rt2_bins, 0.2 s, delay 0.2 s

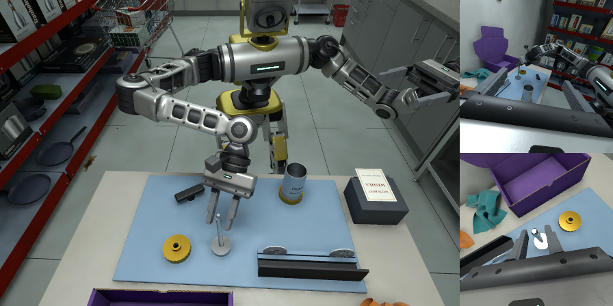R 572 -249 140, 57 -38 -73, -55 -83 0, 34. L 437 207 331, 6 -100 -7, -100 -6 -3, 110. Base. Camera 873 -277 660, -69 13 -71, 20 98 -2

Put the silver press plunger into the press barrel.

0 128 128 128 128 128 128 255 128 128 128 128 128 128 0 128 128 128
